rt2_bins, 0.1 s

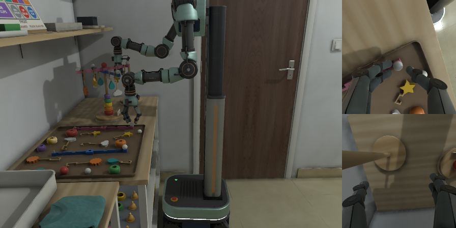R 542 -218 1038, 0 0 -100, 0 100 0, 126, tips 0 -75 146, 12 74 147, -12 74 147. L 363 264 875, 0 0 -100, -91 42 0, 29, tips 0 24 145, 12 -23 147, -12 -23 146. Base. Camera 39 1633 1390, 7 -94 -33, -100 -7 -2

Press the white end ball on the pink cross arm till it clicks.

0 128 128 128 128 128 128 0 128 128 128 128 128 128 128 128 128 128 128 128 128 128 128 208 128 124 128 128 132 128 128 131 128 128 128 128
